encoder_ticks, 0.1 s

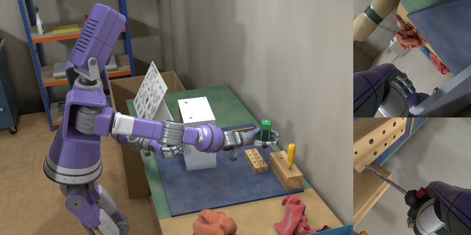R joints 87 10 -114 32 -36 -27 55, 790 -165 1016, 84 -53 -8, 52 85 -8, 0, tips 15 46 120, 21 58 120, 4 47 123, -13 61 122. L joints 18 32 -61 116 -91 -23 14, 384 -35 987, 99 -8 13, 8 100 0, 46, tips 15 -16 124, 21 -77 125, 4 -78 125, -12 -77 122. Torso joints 511. Base. Camera 134 -1541 1999, 14 86 -49, 98 -20 -6
3042,2163,748,2417,1643,1739,2669,0,15,46,120,21,58,120,4,47,123,-13,61,122,2254,2417,1356,3365,1017,1786,2209,46,15,-16,124,21,-77,125,4,-78,125,-12,-77,122,511,0,0,2048

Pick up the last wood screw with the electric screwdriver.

3055,2190,751,2476,1658,1705,2643,0,18,81,96,20,53,119,5,36,116,-13,61,122,2254,2417,1356,3365,1015,1785,2210,46,15,-16,124,21,-77,125,4,-77,125,-12,-78,122,512,0,0,2048
